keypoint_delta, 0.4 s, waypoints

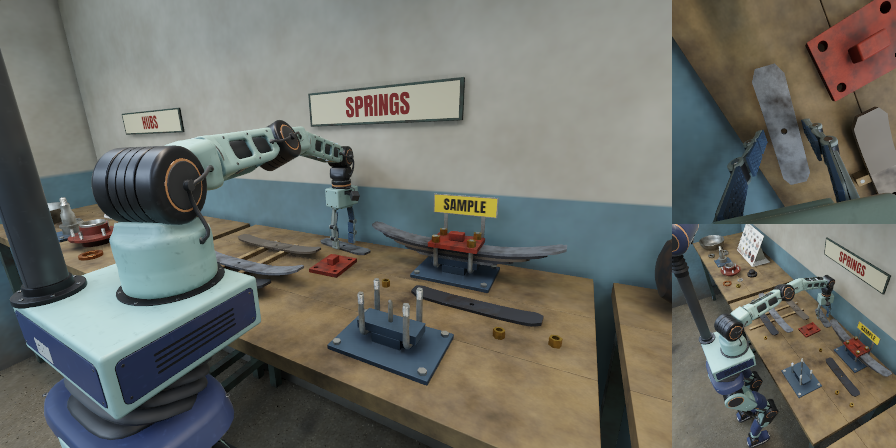R 3 404 1138, -1 100 -1, -72 -1 -70, 63. Base. Camera 431, -2 29 96, 100 6 0

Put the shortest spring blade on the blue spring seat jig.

R500504500472499473529500529 B500500500
